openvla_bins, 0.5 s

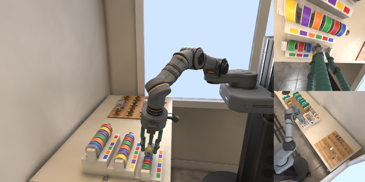R 55 242 815, -6 85 53, -74 -39 54, 45. Base. Camera 556, -3 -95 -32

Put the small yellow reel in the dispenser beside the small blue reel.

128 135 130 128 126 127 78 128 128 128
